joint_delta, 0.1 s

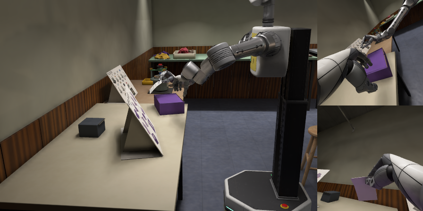R joints 40 52 -65 96 80 37 4, 726 -147 974, 57 78 -27, 48 -4 88, 0, tips 17 44 134, 18 55 135, 7 48 68, -11 47 60. L joints 65 67 -92 125 24 -17 58, 553 89 952, 10 -29 -95, -52 80 -29, 60, tips 12 -13 134, 25 -89 135, 6 -89 135, -12 -89 131. Torso joints 749. Base. Camera 393 1890 1385, 16 -95 -28, -99 -16 -3

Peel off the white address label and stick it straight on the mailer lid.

R454504512547514532528500t503511497i502488495m500500500r500500500 L565444478494557378545499t500500500i500500500m500500500r500500500 B500500500
